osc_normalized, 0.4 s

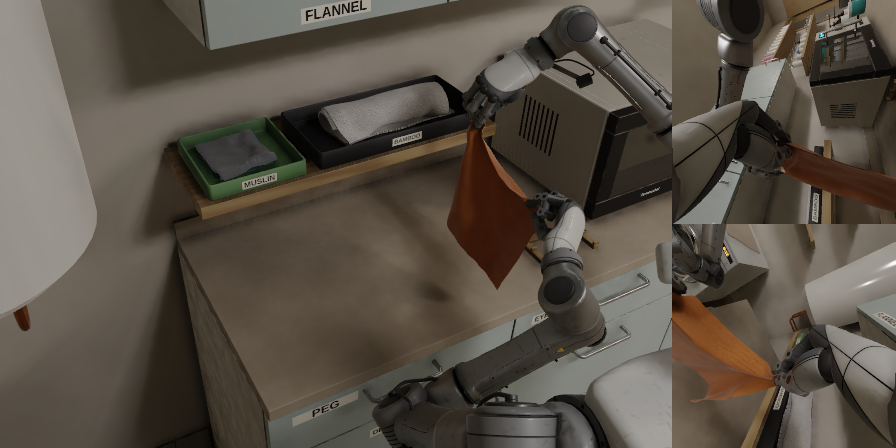R 757 12 353, 41 27 -87, -40 91 10, 0, tips 18 48 134, 27 55 136, 7 53 137, -12 51 132. L 576 -31 257, 96 22 -17, -28 78 -56, 0, tips 20 -55 130, 26 -62 137, 6 -53 133, -11 -46 60. Base. Camera -330 543 996, 78 -18 -61, -23 -97 -1

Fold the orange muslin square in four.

[0.054, 0.064, -0.185, -0.001, 0.082, -0.111, 1.00, 0.000, 0.000, 0.000, 0.000, 0.000, 0.000, 0.000, 0.000, 0.000, 0.000, 0.000, 0.000, -0.006, 0.043, -0.011, 0.170, 0.216, 0.119, 1.00, 0.000, 0.000, 0.000, 0.000, 0.000, 0.000, 0.000, 0.000, 0.000, 0.000, 0.000, 0.000, 0.000, 0.000, 0.000]
